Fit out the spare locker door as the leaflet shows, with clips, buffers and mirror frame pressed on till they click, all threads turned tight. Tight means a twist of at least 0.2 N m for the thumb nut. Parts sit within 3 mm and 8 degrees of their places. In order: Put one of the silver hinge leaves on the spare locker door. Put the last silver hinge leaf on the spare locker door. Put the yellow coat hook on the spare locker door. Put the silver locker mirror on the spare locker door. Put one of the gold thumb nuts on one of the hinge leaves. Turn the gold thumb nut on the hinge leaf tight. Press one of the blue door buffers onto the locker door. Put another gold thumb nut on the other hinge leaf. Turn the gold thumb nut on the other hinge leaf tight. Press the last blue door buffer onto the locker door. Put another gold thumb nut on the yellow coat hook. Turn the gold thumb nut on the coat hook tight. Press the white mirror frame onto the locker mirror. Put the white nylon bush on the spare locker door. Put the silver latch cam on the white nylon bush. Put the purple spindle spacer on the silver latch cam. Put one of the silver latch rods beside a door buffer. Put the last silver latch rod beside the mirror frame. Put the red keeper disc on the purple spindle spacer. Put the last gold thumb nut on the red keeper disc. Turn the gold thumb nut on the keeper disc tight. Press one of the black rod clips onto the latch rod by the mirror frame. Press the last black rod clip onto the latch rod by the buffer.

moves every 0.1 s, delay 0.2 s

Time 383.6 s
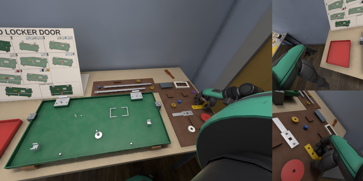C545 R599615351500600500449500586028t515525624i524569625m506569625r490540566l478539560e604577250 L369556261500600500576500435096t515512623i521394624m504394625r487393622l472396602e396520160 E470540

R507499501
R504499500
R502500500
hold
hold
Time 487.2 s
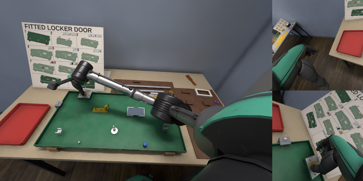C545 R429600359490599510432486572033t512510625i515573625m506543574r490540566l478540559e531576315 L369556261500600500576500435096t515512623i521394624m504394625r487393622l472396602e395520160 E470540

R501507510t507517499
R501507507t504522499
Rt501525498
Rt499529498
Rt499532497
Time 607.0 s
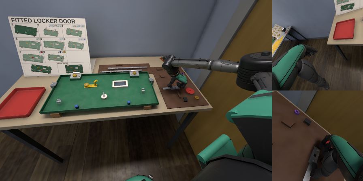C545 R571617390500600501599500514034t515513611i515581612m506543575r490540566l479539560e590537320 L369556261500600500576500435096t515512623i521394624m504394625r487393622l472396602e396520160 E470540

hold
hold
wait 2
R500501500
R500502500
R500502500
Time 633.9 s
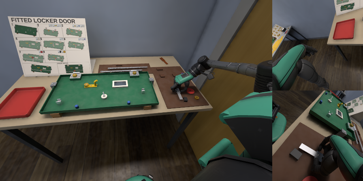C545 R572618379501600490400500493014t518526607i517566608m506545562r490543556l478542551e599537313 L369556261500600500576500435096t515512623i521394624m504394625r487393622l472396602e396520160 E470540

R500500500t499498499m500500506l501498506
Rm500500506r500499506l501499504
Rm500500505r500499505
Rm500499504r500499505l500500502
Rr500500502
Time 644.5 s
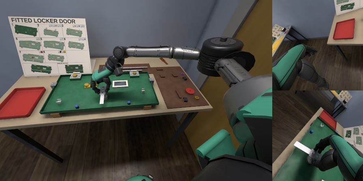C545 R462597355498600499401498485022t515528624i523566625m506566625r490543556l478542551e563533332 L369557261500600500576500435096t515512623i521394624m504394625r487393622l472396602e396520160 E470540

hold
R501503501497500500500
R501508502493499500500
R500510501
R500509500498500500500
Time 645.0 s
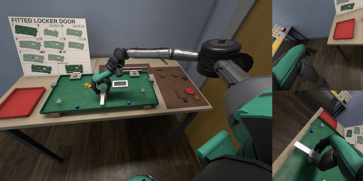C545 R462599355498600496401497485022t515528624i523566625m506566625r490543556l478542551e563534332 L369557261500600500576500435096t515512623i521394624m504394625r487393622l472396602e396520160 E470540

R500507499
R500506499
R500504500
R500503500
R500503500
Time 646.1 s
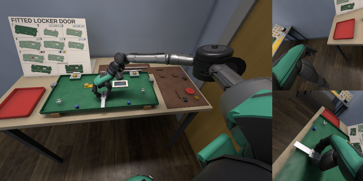C545 R462605355498600493401497485022t515528624i523566625m506566625r490543556l478542551e560539332 L369557261500600500576500435096t515512623i521394624m504394625r487393622l472396602e396520160 E470540

R500504500
R500504500
Rt501521493i499488496
hold
hold
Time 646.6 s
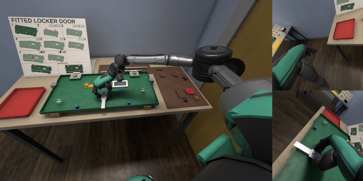C545 R462606355497600493401496485022t515528624i523566625m506565625r490543556l478542551e560539332 L369557261500600500576500435096t515512623i521394624m504394625r487393622l472396602e396520160 E470540

Rt501511498i499494499m500495499
R500499500t501500500i500501500m500499500
Rt501499500i500501500m500501500
R500497500t500499500i500502500m500502500
R500494500t500499500i500502500m500502500e502494500
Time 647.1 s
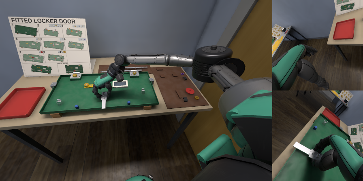C545 R462606355498600493401497485025t515526625i524566626m506566625r490543556l478542551e560539332 L369557261500600500576500435096t515512623i521394624m504394625r487393622l472396602e396520160 E470540

R500489500t500498500i500503500m500502500e503492500
R500483499t500497500i500503500m500502500r500499502l500499501e503492500
R500477500m500502500r500498506l501498505e503490500
R500474500m500502500r500499504l500498504e503489500
R500474500r500497504l501498504e503489500
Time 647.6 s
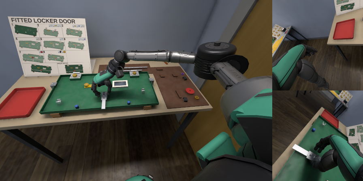C545 R462601355498600493401496485031t515523624i524570626m506569625r490542557l478541551e561537332 L369556261500600500576500435096t515512623i521394624m504394625r487393622l472396602e396520160 E470540

R500483500r500498504l501498503
Rl501499503
R500499500r500500502
Rr500500502l500500501
Rl500500501 B501499500
Rr500501501 B506494500
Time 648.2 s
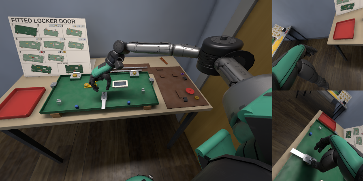C545 R462592355498600493401497485033t515523624i524571626m506571625r490539564l479538558e562532332 L369557261500600500576500435096t515512623i521394624m504394625r487393622l472396602e396520160 E470540

Rr500501501l500501501 B514485500
B523477500
B529471500
B530469500
B527473500
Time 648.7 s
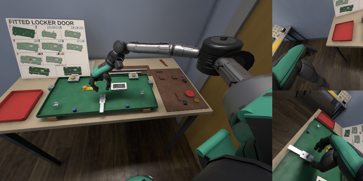C544 R462591356498600493401497485033t515523624i524571626m506571625r490540566l479539559e562533334 L369557261500600501576501435096t515512623i521394624m504394625r487393622l472396602e396520162 E470540

B519481500
B509490500
hold
hold
hold
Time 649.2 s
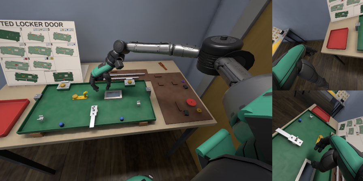C545 R462592355498600492401496485033t515523624i524571626m506571625r490540566l479539560e562532330 L369556261500600500576500435096t515512623i521394624m504394625r487393622l472396602e395520159 E470540

hold
hold
hold
hold
R512499503500503500500t500501500i500499500m500499500
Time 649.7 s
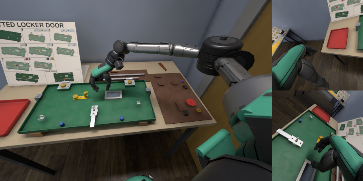C545 R462592355498600493401497485033t515523624i524571626m506571625r490540566l479539560e562532331 L369557261500600500576500435096t515512623i521394624m504394625r487393622l472396602e396520160 E470540

R525499510500507500500
R537500515500510499500
R545499518500511499500
R549499519500512499500e538496485
R549499519500512499500e535495484
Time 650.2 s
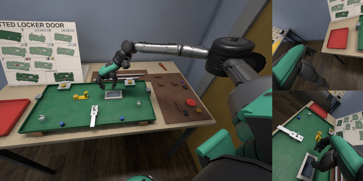C545 R471592359497600493400497494032t515523624i524570626m506570625r490540566l479539560e571532330 L369557261500600500576500435096t515512623i521394624m504394625r487393622l472396602e396520160 E470540

R549498520500513499500e531497484
R549499520500513499500e530499482
R549499520500513499500
R549499519500512499500
R549499519500512499500
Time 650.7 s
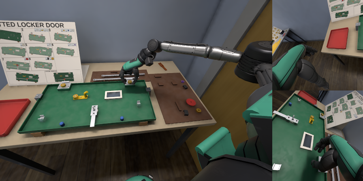C545 R498591370497600494402498517031t515524624i524570626m506570625r490540566l479539560e589531321 L369557261500600500576500435096t515512623i521394624m504394625r487393622l472396602e396520160 E470540

R549499520501513498500
R549499520501513498500
R550499520500513499500
R550500520500513499500
R549499520501512499500
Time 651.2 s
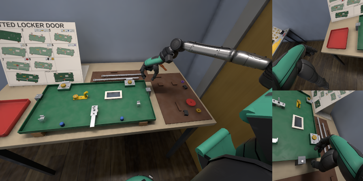C545 R524591381497600496409499540031t515524624i524570626m506570625r490540566l479539560e601531311 L369557261500600500576500435096t515512623i521394624m504394625r487393622l472396602e396520160 E470540

R549499520501512499500
R549499519501513499500
R549499519501513499500
R549498520501513499500
R549499520501513499500
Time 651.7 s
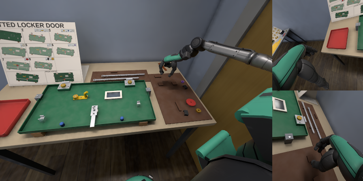C545 R551591392498600497421500561031t515524624i524570626m506570625r490540566l479539560e607532305 L369557261500600500576500435096t515512623i521394624m504394625r487393622l472396602e396520160 E470540

R549500520501513498500
R548503520501513498500
R545509518501513499500
R534523513501512499500
R521534508501511499500
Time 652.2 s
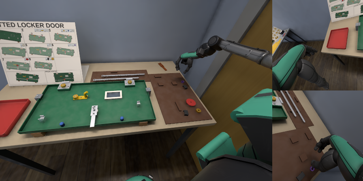C545 R578591403499600499438500578031t515524624i524570626m506570625r490540566l479539560e607532304 L369557261500600500576500435096t515512623i521394624m504394625r487393622l472396602e396520160 E470540

R509534504502508499500
R502527501501505499500
R499514500
R500504499
R500500499501501500500
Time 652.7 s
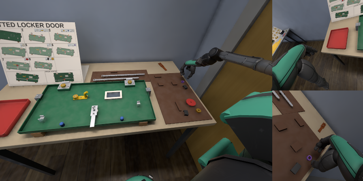C545 R589606407499600500452500588031t515524624i524570626m506570625r490540566l479539560e605534306 L369557261500600500576500435096t515512623i521394624m504394625r487393622l472396602e396520160 E470540

hold
hold
R500506501
R500513502
R500517502
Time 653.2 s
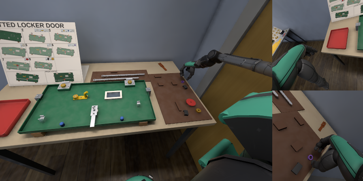C545 R589607407500600501454499589031t515524624i524570626m506570625r490540566l479539560e605534306 L369557261500600500576500435096t515512623i521394624m504394625r487393622l472396602e396520160 E470540

R499517501500499500500
R500515500
R500511500
R500506500
hold
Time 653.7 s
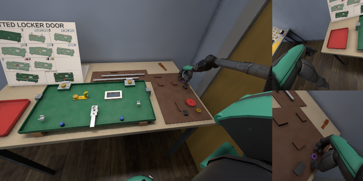C545 R589615407499600501453499588031t515524624i524570626m506570625r490540566l479539560e603537309 L369557261500600500576500435096t515512623i521394624m504394625r487393622l472396602e396520160 E470540

hold
Rt500503500i500496500m500498500
Rt500505500i500494500m500495500
Rt500505500i500494500
Rt500505500i500494500m500495500
Rt500505500i500494500m500495500
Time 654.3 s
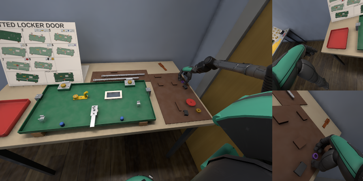C545 R589617408500600501453499588026t515526624i524566626m506568625r490540566l479539560e602537310 L369557261500600500576500435096t515512623i521394624m504394625r487393622l472396602e396520160 E470540

Rt500505500i500494500m500495500
Rt500505500i500494500m500495500
Rt500501500i500493500m500495500
Rt500505499i499497499m500499499
Rt501510497i498497498m500498498r500500497l500500498
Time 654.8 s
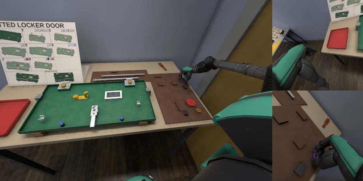C545 R589617408500600501453499588013t515531625i524558626m506561626r490540566l479539560e602537310 L369557261500600500576500435096t515512623i521394624m504394625r487393622l472396602e396520160 E470540

R501502500t501512496m500498498l501500497
Rt501512497i499495498m500495499r500500497
R500501500t501510497i499494498m500494498r500500497l501501497
Rr500500497
hold
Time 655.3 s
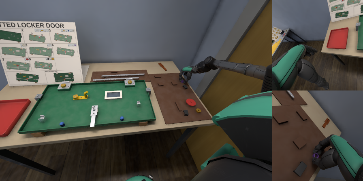C545 R589617408499600501453499588011t515533624i524557626m506561625r490540563l479539557e602537310 L369557261500600500576500435096t515512623i521394624m504394625r487393622l472396602e396520160 E470540

Rr500500497l500500498
hold
hold
R500491500r500501498l500501498
R500481500
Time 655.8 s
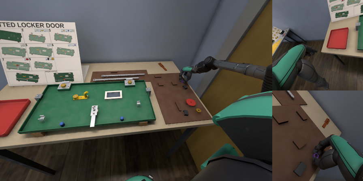C545 R589617408499600501453499588011t515533624i524557626m507560625r490540559l479540553e602537310 L369557261500600500576500435096t515512623i521394624m504394625r487393622l472396602e396520160 E470540

R500468500500498500500
R499458499500495500500r499501499l500501499
R494453497500492500500
R485455492499491500500
R472469485499491500500r500501499
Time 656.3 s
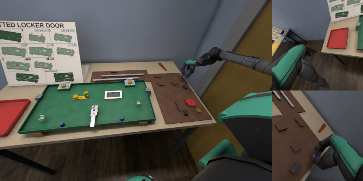C545 R588602407500600501449499586011t515533624i524557626m507560625r490542557l478542551e605534307 L369557261500600500576500435096t515512623i521394624m504394625r487393622l472396602e396520160 E470540

R461484478500491500500
R455494475500490500500
R454498474500490501500
R454500474499491501500
R454500474499491501500
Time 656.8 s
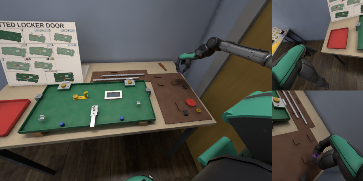C545 R570590397500600501434499575011t515533624i524557626m507560625r490543556l478542551e610531301 L369557261500600500576500435096t515512623i521394624m504394625r487393622l472396602e396520160 E470540

R454500475500490500500
R454500475500490500500
R453500474499491501500
R453500474499491501500
R454500474500491500500
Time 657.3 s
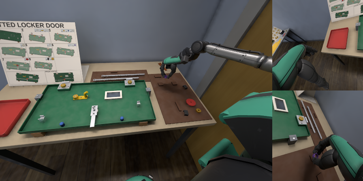C545 R545590383500600501422499563011t515533624i524557626m507560625r490543556l478542551e611530299 L369557261500600500576500435096t515512623i521394624m504394625r487393622l472396602e396520160 E470540

R454500474500490500500
R454499474500490501500t502510498m499494498r500501500
R454499474500491501500
R454500475500491500500e486503518
R454500475500491500500e484501519
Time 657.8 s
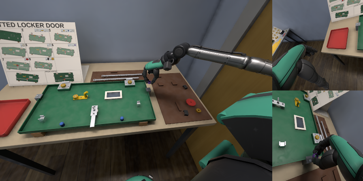C545 R520590369499600501412499548011t515532625i524557626m506560625r490543556l478542551e607532304 L369557261500600500576500435096t515512623i521394624m504394625r487393622l472396602e396520160 E470540

R454499475500491501500
R455500474500491501500
R454500474500490500500
R454499474500490500500
R454500474500491500500
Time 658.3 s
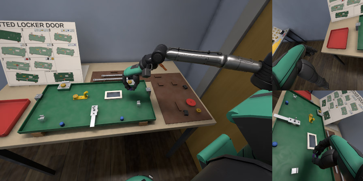C545 R495590355499600501405499532011t516532625i524557626m506559625r490543556l478542551e597534314 L369556261500600500576500435096t515512623i521394624m504394625r487393622l472396602e396520160 E470540

R455500475500491500500e468502520
R454499475500491501500e464500519
R454499475500491501500e463502517
R457503475500491500500e461504515
R461506478501492500500e465506511
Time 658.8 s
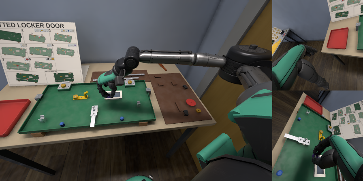C545 R470590341499600501401499515011t516532625i524557626m506559625r490543556l478542551e580536326 L369557261500600500576500435096t515512623i521394624m504394625r487393622l472396602e396520160 E470540

R473511485501494501500e476507506
R486515491500496501500e486505503
R496512497e495504501
Re500502500
Rt500511497i499495499m500496498
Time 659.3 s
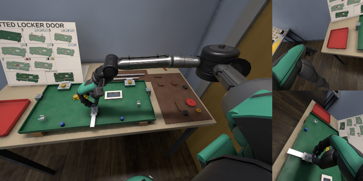C545 R455595332499600501400499503011t516532625i524557626m506559625r490543556l478542551e564538331 L369557261500600500576500435096t515512623i521394624m504394625r487393622l472396602e396520160 E470540

hold
R500500499
R499503499501500500500
R499507499502500500500
R500509500
